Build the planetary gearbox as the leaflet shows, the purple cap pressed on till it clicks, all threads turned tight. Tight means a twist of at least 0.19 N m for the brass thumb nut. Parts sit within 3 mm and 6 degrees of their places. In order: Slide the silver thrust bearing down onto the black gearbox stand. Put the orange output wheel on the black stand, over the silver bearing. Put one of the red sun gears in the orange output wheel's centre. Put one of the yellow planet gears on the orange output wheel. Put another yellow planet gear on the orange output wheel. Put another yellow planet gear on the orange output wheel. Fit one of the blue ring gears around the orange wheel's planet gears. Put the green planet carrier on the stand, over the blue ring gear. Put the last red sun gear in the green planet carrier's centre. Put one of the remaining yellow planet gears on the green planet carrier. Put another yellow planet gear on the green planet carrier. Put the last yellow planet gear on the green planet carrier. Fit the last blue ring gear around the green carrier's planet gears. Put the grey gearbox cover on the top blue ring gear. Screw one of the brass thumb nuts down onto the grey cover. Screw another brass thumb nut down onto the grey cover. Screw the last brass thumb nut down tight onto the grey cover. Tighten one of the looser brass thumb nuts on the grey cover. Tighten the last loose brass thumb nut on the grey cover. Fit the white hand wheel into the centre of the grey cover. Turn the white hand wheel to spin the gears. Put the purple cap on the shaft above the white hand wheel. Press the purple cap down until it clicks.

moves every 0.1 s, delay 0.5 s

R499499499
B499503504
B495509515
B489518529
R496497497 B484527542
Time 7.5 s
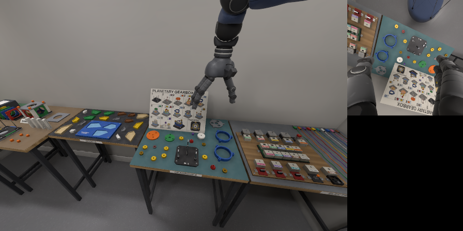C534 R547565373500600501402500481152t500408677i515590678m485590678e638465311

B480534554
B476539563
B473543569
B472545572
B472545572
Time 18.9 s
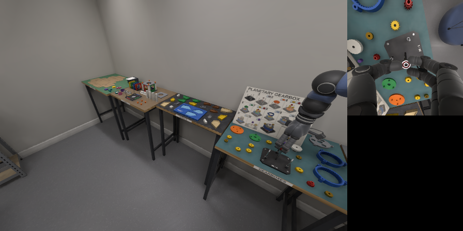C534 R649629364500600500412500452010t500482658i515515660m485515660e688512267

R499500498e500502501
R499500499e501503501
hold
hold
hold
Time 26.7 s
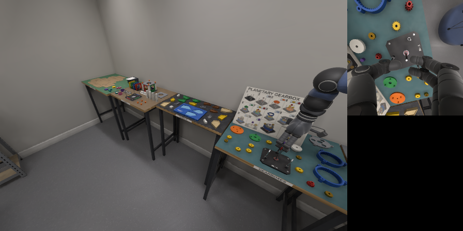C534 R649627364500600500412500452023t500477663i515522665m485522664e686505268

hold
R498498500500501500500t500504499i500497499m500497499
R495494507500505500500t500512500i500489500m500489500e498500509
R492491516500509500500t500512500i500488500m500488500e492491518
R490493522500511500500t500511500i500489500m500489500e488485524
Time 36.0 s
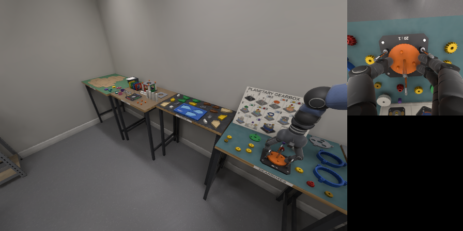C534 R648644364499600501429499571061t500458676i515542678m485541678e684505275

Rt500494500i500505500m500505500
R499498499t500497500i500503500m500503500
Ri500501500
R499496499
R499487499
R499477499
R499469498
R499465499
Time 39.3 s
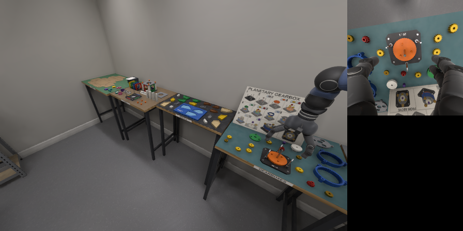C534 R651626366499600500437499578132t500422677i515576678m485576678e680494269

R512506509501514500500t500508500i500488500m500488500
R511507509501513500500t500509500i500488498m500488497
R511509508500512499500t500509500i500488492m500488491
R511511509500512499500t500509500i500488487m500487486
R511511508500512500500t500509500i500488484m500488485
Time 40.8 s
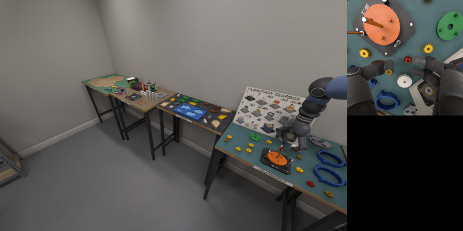C534 R669641380500600500498500600038t500465661i515525660m485526660e685511280

R501502500t500503500i500500499m500499500
Rt500503499i500498499m500497499
Rt500502500i500501500m500501500
Rm500501500
R499499498
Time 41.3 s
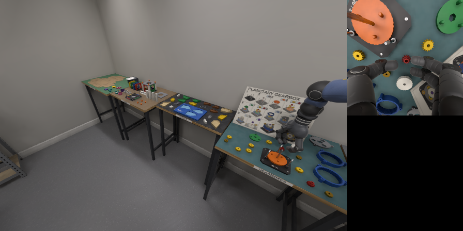C534 R670645382500600500505500600026t500473659i515522660m485522660e686515282

R499504499
R500509500
R500513500
R499513499
R499508499
hold
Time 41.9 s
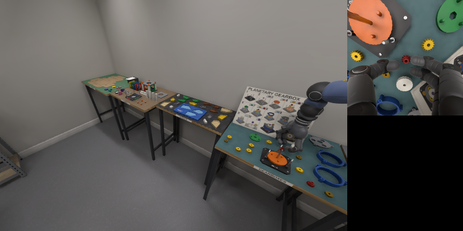C534 R671646382500600500505500600023t500477658i515522660m485522660e686516282

R499498499
hold
Rt500504500i500496500m500496500
Rt500505500m500495500
Ri500495500
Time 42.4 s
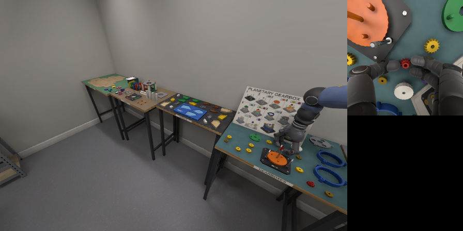C534 R671653382500600500505500600023t500477658i515522660m485522660e687520284

Rt500503500i500495500m500495500
Rt500503500i500495500m500495500
Rt500499500i500500499m500500499
Rt500501499i500499499m500499499
Rt500502498
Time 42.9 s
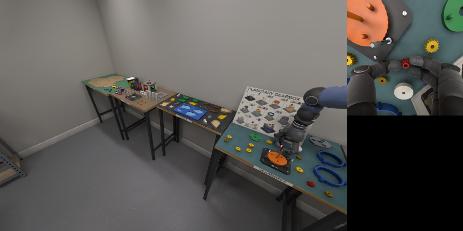C534 R671653382500600500505500600016t500480658i515519660m485519660e687520284

Rt500503498i500498499m500498499
R499496499
R499492499m500497499
R499484498
R498477497500499500500
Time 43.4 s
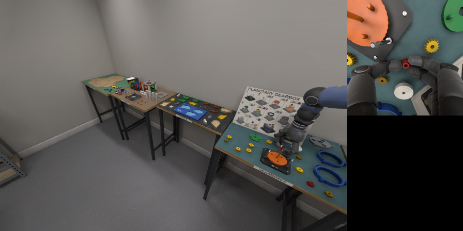C534 R671653382500600500505500600014t500481659i515517660m485517660e687520284

R494469495500495500500e495481495
R491464492500491500500e493475493
R488458490500488500500
R486457488499486500500
R481467483499480500500
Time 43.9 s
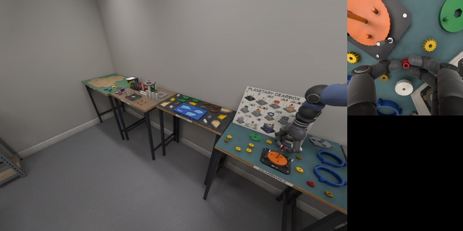C534 R671648382500600500505500600013t500481658i515517660m485517660e687519283

R475480479500474500500
R473489476500472500500
R473493476499471501500
R474497478499473501500e496489493
R478501481500477500500e497492495
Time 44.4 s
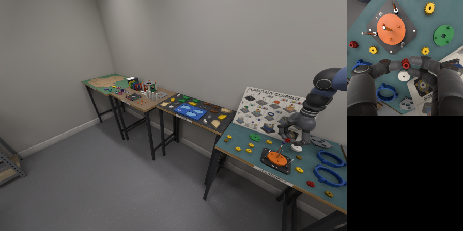C534 R665628377500600500484500599013t500481658i515517660m485517660e683504277

R486507487500486500500e500501500
R493511494500494501500
R498508498
hold
R499499499
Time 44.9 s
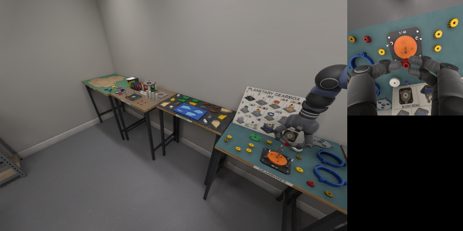C534 R651624365501600500437500577013t500481658i515517660m485517660e680494269

hold
hold
R500499499500496500500
R500501499500493499500
R500501499500495499500
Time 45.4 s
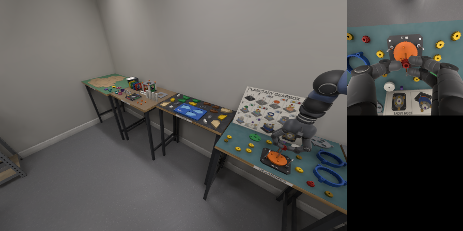C534 R648628363500600500430500571013t500481658i515517660m485517660e680495269

R499501499
R499502499
R499505499
R500508499
R500511499
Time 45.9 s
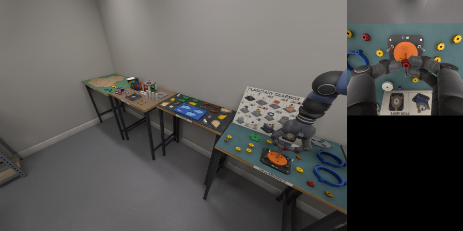C534 R649629363501600500425500567013t500481658i515517660m485517660e680495270

R499517499
R499523499
R499524499
R499520499
R499513499e503510506
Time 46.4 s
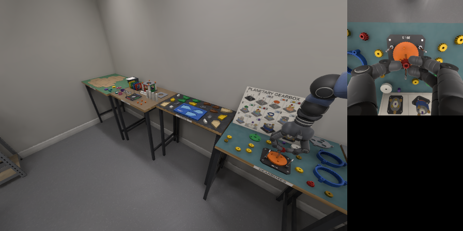C534 R649633363501600500425500566013t500481658i515517660m485517660e681497271

R499508499
hold
hold
hold
Rt500502499i500499500m500499499
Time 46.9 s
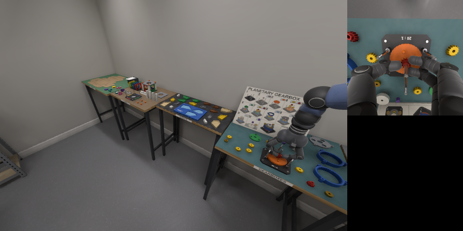C534 R649645363500600500425500566013t500481658i515517660m485517660e684505275

Rt500501500i500499500m500499500
Rt500498500i500502500m500502500
Rt500497500i500503500m500503500
Rt500495500i500505500m500505500
Rt500493500i500507500m500508500
Rt500495500i500506500m500506500
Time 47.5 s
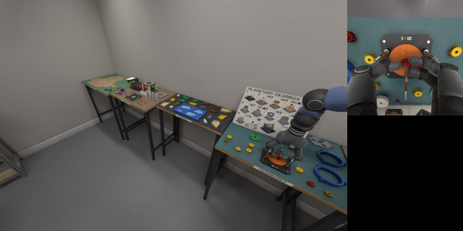C534 R649647363501600500425500566013t500481658i515517660m485517660e684506276

hold
hold
hold
R499492499
R499481499
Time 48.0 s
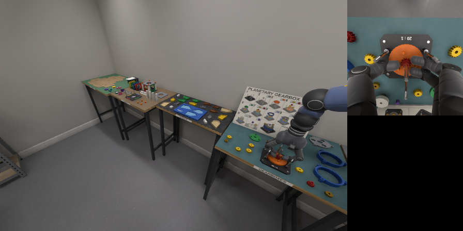C534 R649647363501600500425500566025t500475659i515522660m485523660e684506276

R499469499
R499461499
R503464496500509500500
R511476490499523500500
R518488485499536500500e503499480
R522497482500545500500e505503477
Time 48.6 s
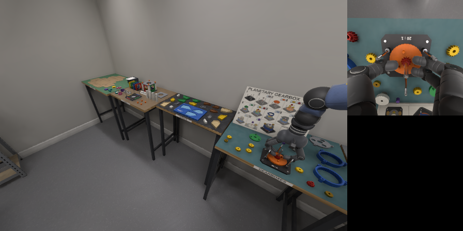C534 R649643363501600500425500566030t500473659i515525660m485525660e683504274

R523508480500549500500e508509479
R523522479500549500500e511517483
R521531481500546500500e511520489
R518531484500539499500
R513526487500530499500
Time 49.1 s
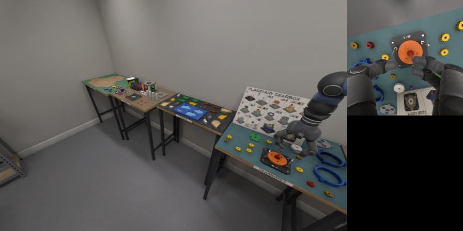C534 R653629360501600500450500586030t500473659i515525660m485525660e682496265

R509521490500522500500
R505512493500513500500
R502504497500505499500
hold
R499498499
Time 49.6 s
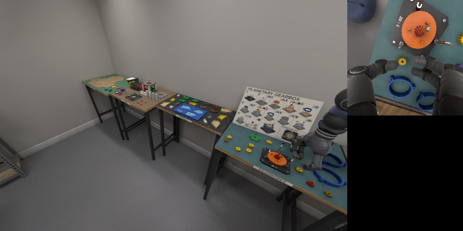C534 R665641350500600500533500594030t500473659i515525660m485525660e686503256

hold
R499500499
R499504499
R499508499
R499510499
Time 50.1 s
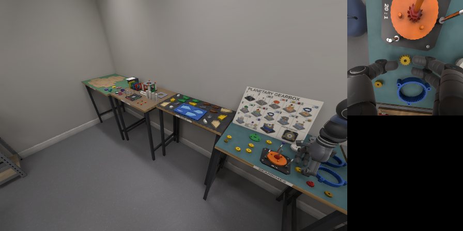C534 R669648347500600500554500584030t500473659i515525660m485525660e688506255

R499508499
hold
hold
R499498499
hold
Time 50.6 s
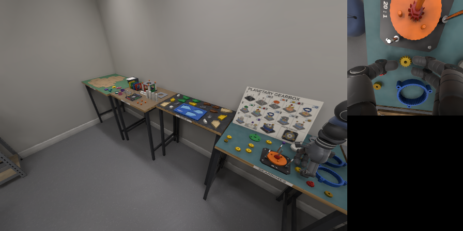C534 R668651347500600500553500585030t500473659i515525660m485525660e688507256

Rt500507500i500495500m500495500
hold
Ri500495500m500495500
Rt500503500i500495500m500495500
Rt500499499i500499499m500499499
Rt500501498i500498498m500498498
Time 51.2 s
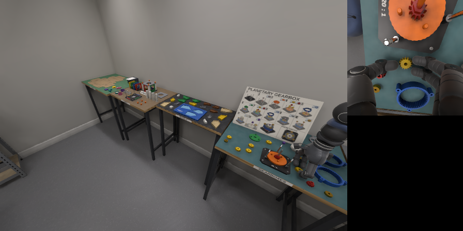C534 R668653347500600500553500585030t500473659i515525660m485525660e689509257

R500497499
R500495499t500503498i500498499m500498499
R499488500i500498500
R499479500t500503499
R499471499
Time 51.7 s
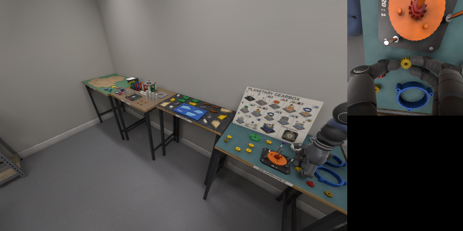C534 R668653347500600500553500585020t500478659i515520660m485520660e689509257

R498466499
R497463501500499500500
R494465504
R488467510500499500500e495491504
R479468517499497500500e496494514
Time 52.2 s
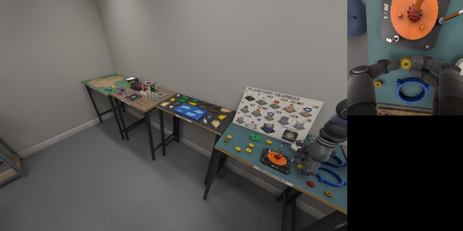C534 R668647347500600500553500585020t500478658i515521660m485521660e688506255

R470474524499496500500
R464485531500496501500
R463494531500496501500
R467499528500496500500e501514536
R474505521500496500500e500512530
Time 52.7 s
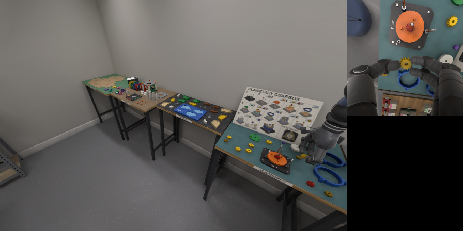C534 R665628351500600500552499586020t500478658i515521660m485521660e684498252

R484517511e503516521
R493527504e506521513
R498531501e507522509
R499530499
R499523499501500500500
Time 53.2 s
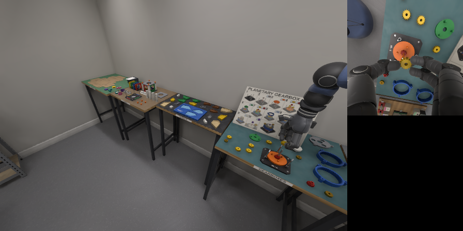C534 R647623366501600500545500589020t500478658i515521660m485521660e684502268

R499515499
R499505499
hold
hold
R500501498502499501500
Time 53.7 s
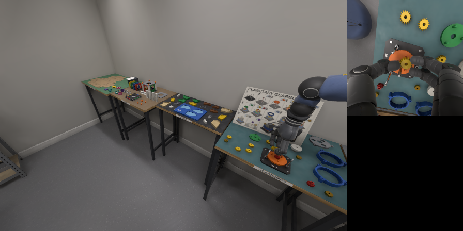C534 R644638369500600499544501590020t500478658i515521660m485521660e686511277

R500504498
R500505497502499501500
R499505499
R499505499
R499505499
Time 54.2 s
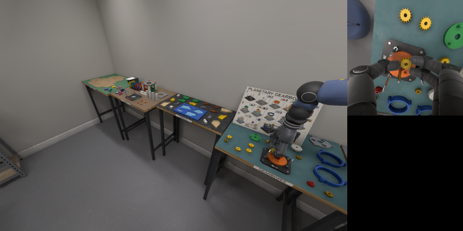C534 R644641369500600500543500590020t500478658i515521660m485521660e687514278

R499504499
R499503499
R499501499
Ri500497499m500498500
hold
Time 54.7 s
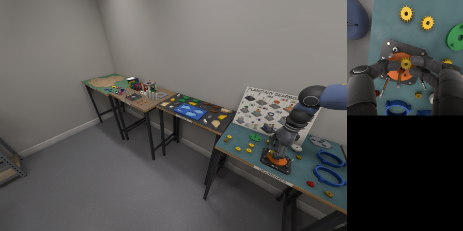C534 R644645368498600503542498591020t500478658i515521660m485521660e688517276

hold
Rt500501499i500498499m500499499
Rt500500499i500500499m500500499
Rt500498500i500502500m500502500
Rt500497500i500503500m500504500
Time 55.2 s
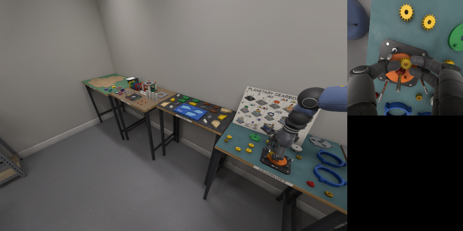C534 R644647368499600503542498591020t500478658i515521660m485521660e689518276

Rt500496500i500505500m500505500
Rt500497500i500504500
hold
hold
R500492499
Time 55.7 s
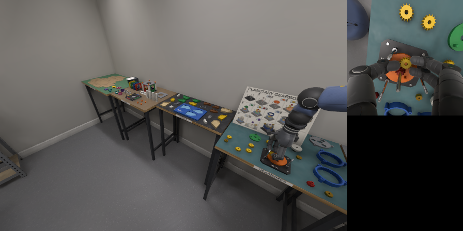C534 R644647368499600503542498591022t500477658i515521660m485521660e689518276

R500481499
R499470499
R499462499
R495466503499493500500e493481500
R490478511499480500500e491485514
